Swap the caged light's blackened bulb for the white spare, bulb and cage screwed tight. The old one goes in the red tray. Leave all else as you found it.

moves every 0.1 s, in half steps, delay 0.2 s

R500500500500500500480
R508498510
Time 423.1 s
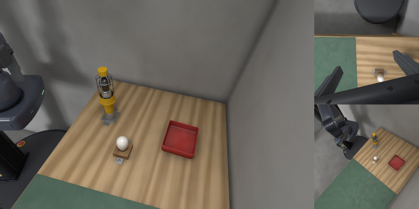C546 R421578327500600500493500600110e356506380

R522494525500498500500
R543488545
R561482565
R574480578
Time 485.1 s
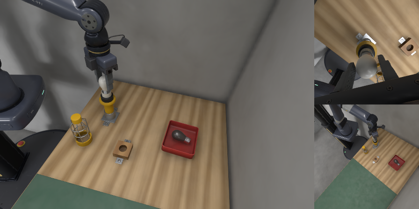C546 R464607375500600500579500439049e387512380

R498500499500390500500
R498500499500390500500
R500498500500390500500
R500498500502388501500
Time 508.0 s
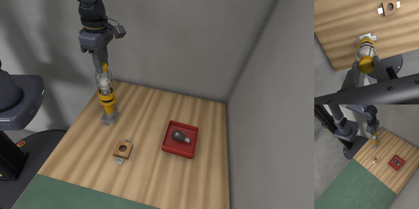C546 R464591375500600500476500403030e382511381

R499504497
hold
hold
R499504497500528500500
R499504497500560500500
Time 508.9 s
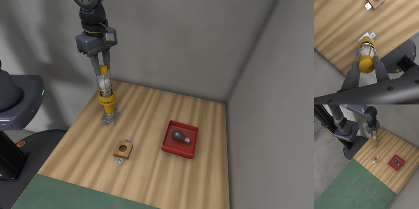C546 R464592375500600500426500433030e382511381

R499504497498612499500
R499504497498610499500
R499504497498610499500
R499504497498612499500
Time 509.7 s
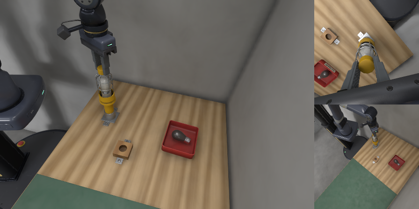C546 R464592375500600500432500573030e382511381

R499504497498612499500
R499502497498610499500
R499502497498610499500
R499502497498612499500
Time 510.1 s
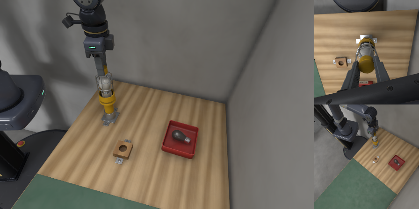C546 R464592375500600501509499600030e382511381

R499502497498612499500
R499502497497612501500
R499502497497610501500
R499502497498610499500
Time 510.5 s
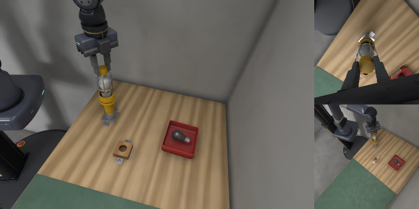C546 R464592375500600501580499560030e382511381

R499502497500612500500
R499502497500612500500
R499502497500612500500
R497502498500610500500
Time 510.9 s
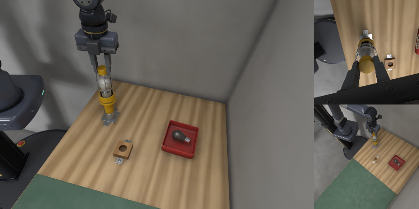C546 R464592375500600500598500481030e382511381

R497502498500610500500
R497502498500610500500
R497502498500594500500
R497502498500572500500
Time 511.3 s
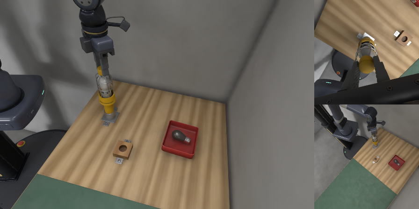C546 R464593375500600500552500415030e382511381

R497500498500542500500
hold
hold
R497500498500502500511
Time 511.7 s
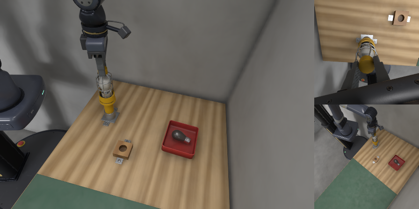C546 R464593375500600500511500401030e382511381

hold
R498500499500500500500
hold
R500500500500496500500
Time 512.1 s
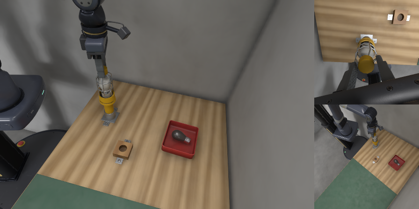C546 R464593375500600500510500401041e382511381

R498498499500472500500
R498498499500442500500
R498498499500418500500
R500500500500400500500
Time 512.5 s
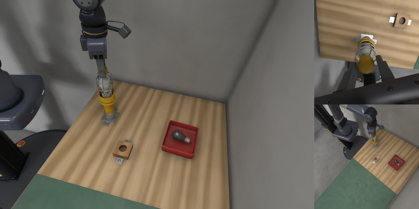C546 R464593375500600500525500403041e382511381

R500500500500392500500
R498500499500388500500
R498498499500390500500
R498498499500390500500
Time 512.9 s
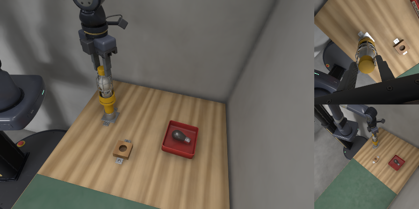C546 R464593375500600500585500447041e382511381

R498498499500388500500
R498500499502390501500
R498500499502390501500
R500500500500390500500
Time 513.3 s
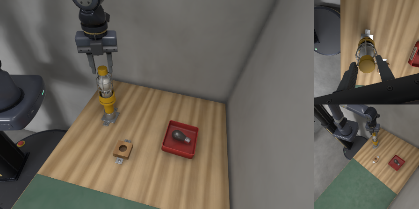C546 R464593375501600500596499528041e382511381

R498498499500390500500
R498498499500390500500
R498500499500390500500
R500500500500392500500
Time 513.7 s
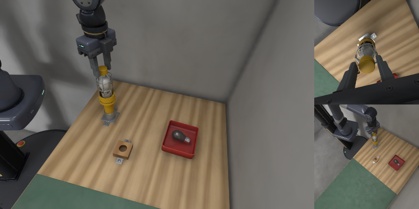C546 R464593375500600500534500594041e382511381

R500498500500392500500
R498498499500390500500
R498500499500390500500
R498500499500390500500
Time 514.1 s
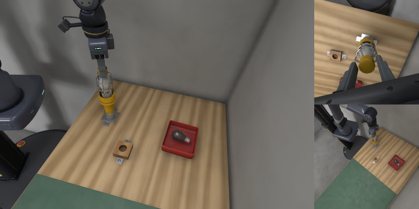C546 R464593375500600500464500593041e382511381

R498498499500388500500
R498498499500390500500
R500498500500392500500
R500500500500390500500
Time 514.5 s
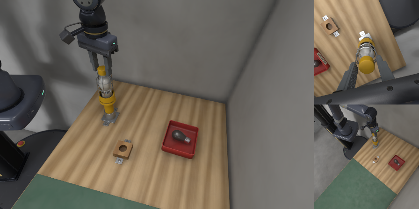C546 R464593375500600500406500535041e382511381

R498500499500390500500
R498500499500390500500
R498498499500390500500
R498498499500394500500
